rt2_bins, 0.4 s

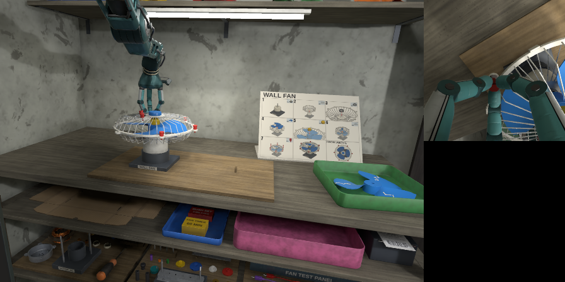R 394 526 175, -3 -3 -100, -24 -97 4, 8, tips 0 -12 151, 10 6 151, -12 7 151. Base. Camera 13 -514 370, 53 81 -27, 84 -54 5

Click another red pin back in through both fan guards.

0 128 128 127 128 128 128 207 128 128 128 128 128 128 128 128 128 128 128 128
